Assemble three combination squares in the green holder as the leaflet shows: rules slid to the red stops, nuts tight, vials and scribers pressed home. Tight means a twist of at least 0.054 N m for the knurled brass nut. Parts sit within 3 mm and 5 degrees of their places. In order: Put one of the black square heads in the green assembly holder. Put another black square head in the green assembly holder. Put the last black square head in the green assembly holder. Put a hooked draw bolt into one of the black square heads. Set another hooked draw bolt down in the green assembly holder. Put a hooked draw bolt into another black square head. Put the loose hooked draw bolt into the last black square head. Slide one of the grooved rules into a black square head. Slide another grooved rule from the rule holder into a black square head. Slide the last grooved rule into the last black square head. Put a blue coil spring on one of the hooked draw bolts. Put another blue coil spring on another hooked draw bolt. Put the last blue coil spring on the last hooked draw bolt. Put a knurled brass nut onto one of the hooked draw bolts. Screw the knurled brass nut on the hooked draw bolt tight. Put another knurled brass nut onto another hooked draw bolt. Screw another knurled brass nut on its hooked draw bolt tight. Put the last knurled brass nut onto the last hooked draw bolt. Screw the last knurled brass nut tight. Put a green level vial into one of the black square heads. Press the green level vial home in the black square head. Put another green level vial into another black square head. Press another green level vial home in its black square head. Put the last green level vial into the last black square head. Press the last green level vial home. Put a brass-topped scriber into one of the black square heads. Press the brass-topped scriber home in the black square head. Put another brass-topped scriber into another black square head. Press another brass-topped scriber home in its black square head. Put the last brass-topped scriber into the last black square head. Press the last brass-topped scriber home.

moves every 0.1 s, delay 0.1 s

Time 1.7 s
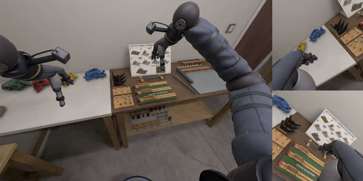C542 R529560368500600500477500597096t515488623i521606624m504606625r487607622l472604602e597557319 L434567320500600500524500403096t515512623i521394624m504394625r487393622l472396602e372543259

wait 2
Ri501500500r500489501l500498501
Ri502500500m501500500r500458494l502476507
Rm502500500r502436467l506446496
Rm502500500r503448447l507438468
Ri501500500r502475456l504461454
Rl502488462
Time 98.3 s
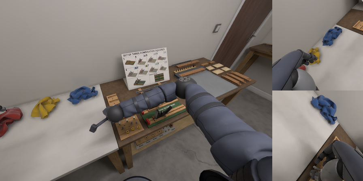C542 R463637332508599509437498578008t515531624i515563626m506543573r490541564l479539558e552571330 L392568287500600500524500403096t515512623i521394624m504394625r487393622l472396602e366555198

R498501497516502493500r500499501
R499501498515503493500
R499501498515503493500
R499501498516502492500e470500493
R499502498516502492500
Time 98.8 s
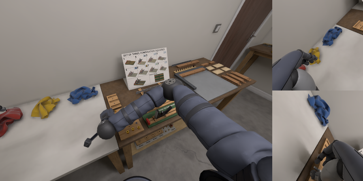C542 R463638332521591537439483578007t515531624i515563626m506543574r490540566l478539560e538572328 L392568287500600500524500403096t515512623i521394624m504394625r487393622l472396602e366555198

R498502498515503493500e476513490
R498502498515503493500e481521489
R499502498515502492500e483522488
R499502499515502492500e484521487
R499503499516503493500e484520486
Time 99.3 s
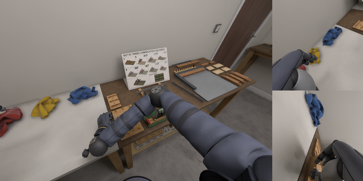C542 R463638332535572559439470573007t515531624i515563626m506543574r490540566l478539560e525578323 L392568287500600500524500403096t515512623i521394624m504394625r487393622l472396602e366555198

R499502498512502495500e488515489
R500501499506501497500
hold
hold
hold
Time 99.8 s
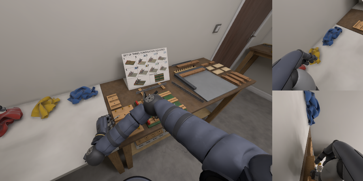C542 R463638332543558569439462569007t515531624i515563626m506543574r490540566l478539560e521585318 L392568287500600500523500403096t515512623i521394624m504394625r487393622l472396602e366555198

R502499499500497500500e506501502
R503499498500494500500e511502504
R503500498
R501500499
hold
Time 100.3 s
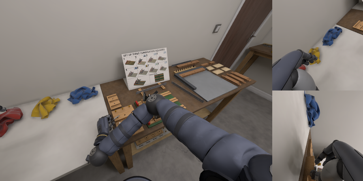C542 R463638331539558571435462566007t515531624i515563626m506543574r490540566l478539560e523585319 L392568287500600500524500403096t515512623i521394624m504394625r487393622l472396602e366555198

hold
hold
Rt500504500i501495500
Rt500505500i501494500
Rt500505500i501494500
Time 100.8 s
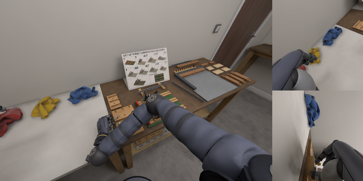C542 R463638331539558571435463566006t515531624i515562626m506543574r490540566l478539560e523585319 L392568287500600500524500403096t515512623i521394624m504394625r487393622l472396602e366555198

Rt499500500i501494500
Ri501494500
Rt500499500i501494500
Rt500507498i500495498r500500499l501500499
Rt501510498i501494497m500500497r500500497l501500497
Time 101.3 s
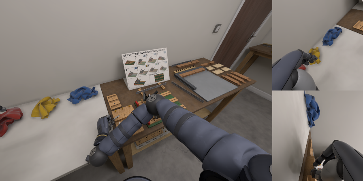C542 R463638331539558571435463566000t515533625i517553626m506543574r490540566l478539560e523585319 L392568287500600500523500403096t515512623i521394624m504394625r487393622l472396602e366555198

Rt500509499i500498499
Rm500500497r500500497
R501498500t501508499i500498500m500500497r500501498l500501498
R502489501t501507499i500499500e506500503
R505479502t501506499i500501500m500501500r500501500l500501500e514501506
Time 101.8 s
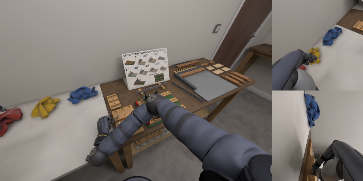C542 R463638331539558571435463566000t514538625i517548625m506543570r490540562l479539557e523585319 L392568287500600500523500403096t515512623i521394624m504394625r487393622l472396602e366555198

R516475507t501507498i501496499m500500501e527503509
R528475512499499501500m500501500r500500499l501500500e542507510
R530478512496496503500t501506498i501495498m500500499l500500499e550502512
R527482511494492506500t501506498i501494498m500500498r500500498l500500498
R522485509492490508500t501507498i501493498m500500498r500501498l500500498
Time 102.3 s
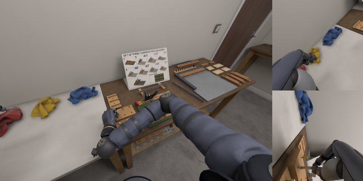C542 R473626335536561570434463566000t515541624i517551625m506544569r490541561l479540556e540587324 L392568287500600500523500403096t515512623i521394624m504394625r487393622l472396602e366555198

R519487508490489509500t502508497i501492497m500500497r500501498l500500498
R519488508489488509500r500501498
R520488508489488508500t501503499i499499499m500500499r500500499
R520488508488489508500i499501500m500500503r500499503l501499502e557478494
R519488508488489508500t501505499i499501500m500500505r500499505l501499504e557476490
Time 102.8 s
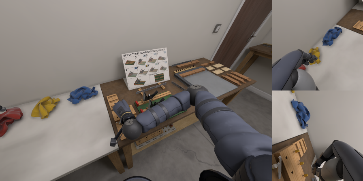C542 R483619339511577563427464557000t514539625i517549625m506544566r490542559l478540553e570578327 L392568287500600500523500403096t515512623i521394624m504394625r487393622l472396602e366555198

R519488509488488507500m500500506r500499505l501499504
R519490509487488506500t501505499l500500503
R519490508486488506500t501504499i500501500m500500503r500500502l500500502
R519490509486488506500i500502500r500500502
R519490509487488506500l500500501
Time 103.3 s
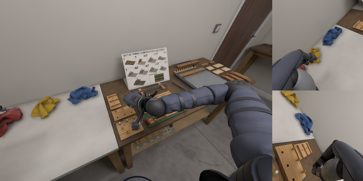C542 R493614343489590542419467549000t514538625i517549625m506544573r490540564l479539558e598566318 L392568287500600500523500403096t515512623i521394624m504394625r487393622l472396602e366555198

R518490509487488505500t501503499
R516491508488489504500m500500501
R513493506489491503500e510471491
R512494506490492503500t501504499
R512494507491493502500
